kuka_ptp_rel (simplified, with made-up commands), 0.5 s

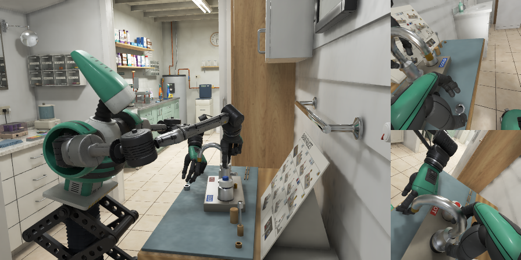R joints 111 22 -82 64 122 -80 -45, 583 -1 144, -11 1 -99, -1 100 1, 41, tips 15 19 124, 24 74 126, 6 75 125, -10 40 66, -21 39 60. L joints 91 61 -76 123 104 -53 10, 421 45 60, -31 -27 -91, -59 80 -4, 43, tips 15 -18 124, 24 -76 125, 6 -76 125, -10 -40 66, -21 -39 59. Torso joints 144. Base. Camera 713 -1161 470, -20 96 -17, 98 20 -2

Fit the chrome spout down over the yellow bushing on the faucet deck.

R: PTP_REL {A1 -0.04, A2 0.05, A3 0.16, A4 -0.04, A5 -0.08, A6 0.24, A7 -0.25}
R: GRIP(31.3)
R: SET_thumb({thumb_x -0.1, thumb_y 3.9, thumb_z 0.0})
R: SET_index({index_x -0.4, index_y -5.8, index_z 0.1})
R: SET_middle({middle_x 0.0, middle_y -5.0, middle_z 0.0})
L: GRIP(43.3)
